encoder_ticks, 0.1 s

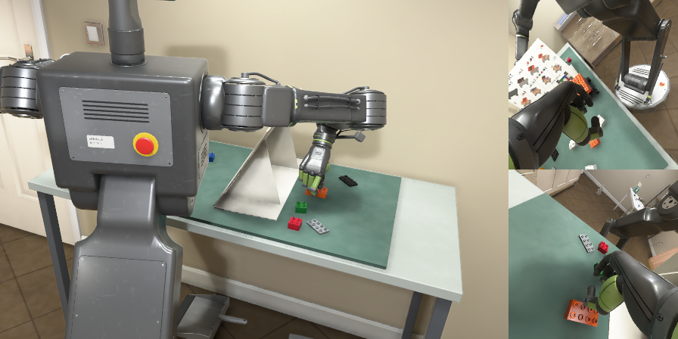R joints 74 63 -99 77 109 -96 -147, 352 -425 48, -1 0 -100, -93 37 0, 11, tips 18 29 106, 17 66 108, 7 44 74, -10 40 66, -22 39 59. L joints 63 63 -65 106 114 -85 -77, 363 230 170, 0 1 -100, 45 89 1, 12, tips 18 -28 106, 18 -66 107, 7 -44 74, -10 -40 66, -21 -39 60. Torso joints 458. Base. Camera -789 -287 693, 89 4 -45, 6 -100 4
2887,2770,918,2924,3286,952,373,11,18,29,106,17,66,108,7,44,74,-10,40,66,-22,39,59,2764,2763,1308,3257,3350,1078,1174,12,18,-28,106,18,-66,107,7,-44,74,-10,-40,66,-21,-39,60,458,0,0,2048

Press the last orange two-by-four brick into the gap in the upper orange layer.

2888,2772,918,2930,3285,953,377,11,18,29,106,18,65,108,7,44,74,-10,40,66,-21,39,59,2763,2765,1309,3257,3351,1078,1172,12,18,-28,106,18,-66,107,7,-44,74,-10,-40,65,-21,-39,60,458,1,-23,2085
